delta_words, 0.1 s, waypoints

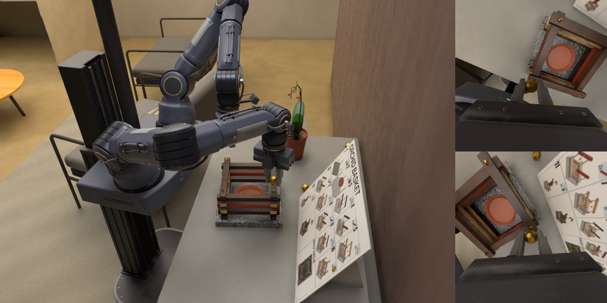R 94 753 868, 0 100 1, 85 0 -53, 25. L -32 733 1056, 0 100 0, 18 0 -98, 25. Base. Camera 937, -4 59 81, 100 6 0

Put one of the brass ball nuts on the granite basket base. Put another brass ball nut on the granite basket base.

R right 0 close 25 L left 16 down 14 near 15 ccw 3 close 25 B500500500
